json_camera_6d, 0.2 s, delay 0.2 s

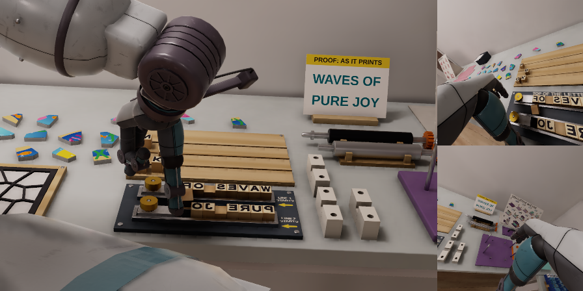R 376 -105 675, -5 89 44, 37 -40 84, 119, tips 21 -14 152, 30 130 154, 6 130 155. L -101 54 857, -4 89 45, 60 38 -71, 77, tips 21 10 153, 21 -120 154, 8 -54 93. Camera 502, 5 -89 -45
{"right": {"position": [0.376, -0.105, 0.675], "rotation": [-0.926, -0.207, 0.315, 0.374, -0.397, 0.838], "gripper": 0.119, "thumb": [0.021, -0.014, 0.152], "index": [0.030, 0.130, 0.154], "middle": [0.006, 0.130, 0.155]}, "left": {"position": [-0.101, 0.054, 0.857], "rotation": [0.802, -0.241, 0.546, 0.596, 0.378, -0.709], "gripper": 0.077, "thumb": [0.021, 0.010, 0.153], "index": [0.021, -0.120, 0.154], "middle": [0.008, -0.054, 0.093]}}

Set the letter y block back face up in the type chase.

{"right": {"position": [0.376, -0.106, 0.674], "rotation": [-0.926, -0.207, 0.315, 0.374, -0.398, 0.838], "gripper": 0.119, "thumb": [0.021, -0.014, 0.152], "index": [0.030, 0.130, 0.154], "middle": [0.006, 0.130, 0.155]}, "left": {"position": [-0.094, 0.041, 0.859], "rotation": [0.963, -0.140, 0.232, 0.268, 0.375, -0.888], "gripper": 0.052, "thumb": [0.022, -0.007, 0.153], "index": [0.022, -0.101, 0.154], "middle": [0.008, -0.054, 0.093]}}
